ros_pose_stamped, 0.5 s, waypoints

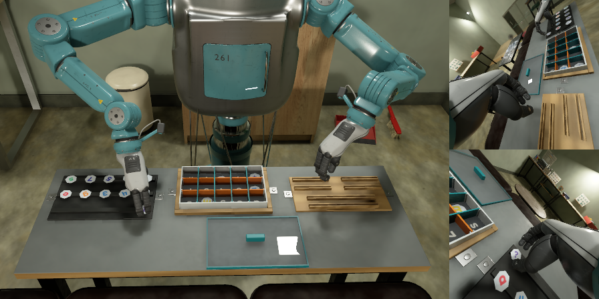R 547 -248 32, 2 1 -100, 98 19 2, 33, tips 15 23 125, 23 70 125, 6 70 125. L 528 202 118, 0 0 -100, -64 77 0, 12, tips 13 -33 124, 21 -61 125, 4 -61 125. Base. Camera 1209 -75 784, -75 3 -66, 3 100 1
right_pose: {position: {x: 0.5468, y: -0.2481, z: 0.0318}, orientation: {x: 0.636, y: 0.772, z: 0.009, w: 0.004}}
right_gripper: {position: 0.0325}
right_thumb: {thumb_x: 0.0152, thumb_y: 0.0229, thumb_z: 0.1247}
right_index: {index_x: 0.0234, index_y: 0.0704, index_z: 0.1252}
right_middle: {middle_x: 0.0063, middle_y: 0.0703, middle_z: 0.1252}
left_pose: {position: {x: 0.5281, y: 0.2023, z: 0.1179}, orientation: {x: 0.342, y: -0.940, z: 0.002, w: 0.001}}
left_gripper: {position: 0.0125}
left_thumb: {thumb_x: 0.0130, thumb_y: -0.0333, thumb_z: 0.1242}
left_index: {index_x: 0.0209, index_y: -0.0610, index_z: 0.1252}
left_middle: {middle_x: 0.0041, middle_y: -0.0607, middle_z: 0.1251}
base: {forward: 0.0000, left: 0.0000, turn_left: 0.000}

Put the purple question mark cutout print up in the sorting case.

right_pose: {position: {x: 0.5478, y: -0.2499, z: 0.0189}, orientation: {x: 0.648, y: 0.762, z: 0.003, w: 0.004}}
right_gripper: {position: 0.0328}
right_thumb: {thumb_x: 0.0153, thumb_y: 0.0228, thumb_z: 0.1247}
right_index: {index_x: 0.0236, index_y: 0.0698, index_z: 0.1253}
right_middle: {middle_x: 0.0063, middle_y: 0.0699, middle_z: 0.1252}
left_pose: {position: {x: 0.5281, y: 0.2023, z: 0.1178}, orientation: {x: 0.342, y: -0.940, z: 0.002, w: 0.001}}
left_gripper: {position: 0.0128}
left_thumb: {thumb_x: 0.0131, thumb_y: -0.0334, thumb_z: 0.1239}
left_index: {index_x: 0.0210, index_y: -0.0615, index_z: 0.1252}
left_middle: {middle_x: 0.0043, middle_y: -0.0608, middle_z: 0.1256}
base: {forward: -0.0001, left: 0.0001, turn_left: 0.000}
